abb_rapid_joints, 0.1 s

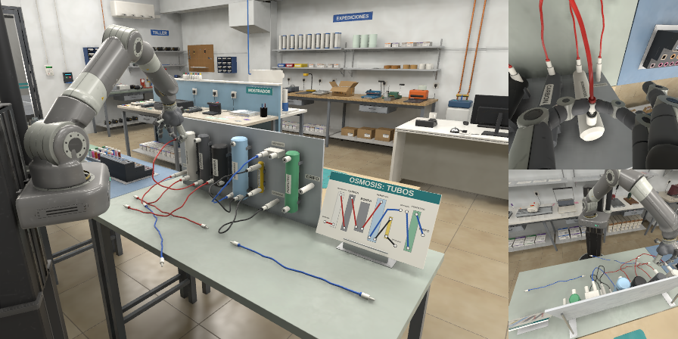R joints -46 44 17 78 -23 43 -63, 459 642 288, 15 36 -92, -46 85 26, 6, tips 0 -18 157, 30 94 177, 0 12 160, -30 93 176. Torso joints 928. Base. Camera 224 -1013 670, 34 89 -31, 93 -36 -1
MoveAbsJ [-45.9,44.0,16.9,78.0,-23.0,43.3,-63.2], vmax, fine, tool0;
g_MoveTo 6.4;
Set_thumb [0.0,-17.6,157.4];
Set_index [30.3,93.8,176.6];
Set_middle [0.0,12.1,160.3];
Set_ring [-30.3,93.4,176.3];
Set_torso [928.2];
Set_base [0.0,0.0,0.0];

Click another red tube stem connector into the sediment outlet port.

MoveAbsJ [-45.7,44.8,16.9,76.6,-23.1,43.9,-63.8], vmax, fine, tool0;
g_MoveTo 0.0;
Set_thumb [0.0,-6.8,152.2];
Set_index [30.3,93.6,176.7];
Set_middle [0.0,-7.3,147.8];
Set_ring [-30.3,94.2,176.2];
Set_base [-0.1,0.0,0.0];
